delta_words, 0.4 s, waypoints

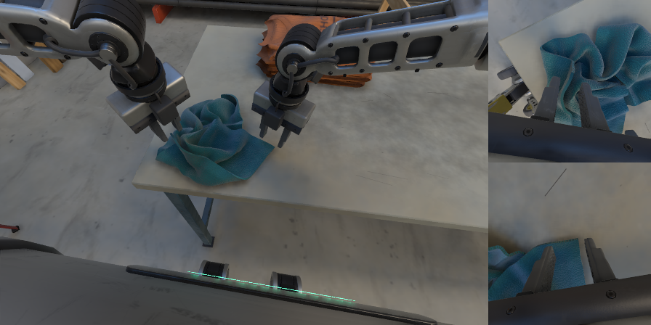R 68 379 316, -7 100 5, 83 9 -55, 40. L -152 316 282, -4 99 16, 71 -9 70, 26. Base. Head 9 57. Camera 1238, 0 84 54, 100 0 0

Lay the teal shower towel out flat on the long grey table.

R left 10 down 2 near 6 cw 2 L left 8 down 2 near 8 tipaway 7 cw 5 tipright 2 B500500500 E500500
